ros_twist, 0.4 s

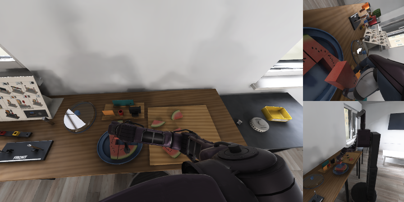R 399 74 125, 41 -19 -89, 41 91 -1, 23, tips 13 15 105, 13 63 106, 5 38 53, -8 35 47, -18 35 43. Base. Head -18 53. Camera 121 -23 699, 57 -19 -80, -31 -95 0

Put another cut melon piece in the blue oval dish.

twist: {linear: {x: -0.008, y: 0.020, z: -0.101}, angular: {x: 0.00, y: -0.01, z: -0.10}}
gripper: {position: 0.008}
thumb: {thumb_x: 0.000, thumb_y: 0.000, thumb_z: 0.000}
index: {index_x: 0.000, index_y: 0.000, index_z: 0.000}
middle: {middle_x: 0.000, middle_y: 0.000, middle_z: 0.000}
ring: {ring_x: 0.000, ring_y: 0.000, ring_z: 0.000}
little: {little_x: 0.000, little_y: 0.000, little_z: 0.000}
cmd_vel: {linear: {x: 0.000, y: 0.000}, angular: {z: 0.000}}
head: {pan: 0.00, tilt: 0.00}
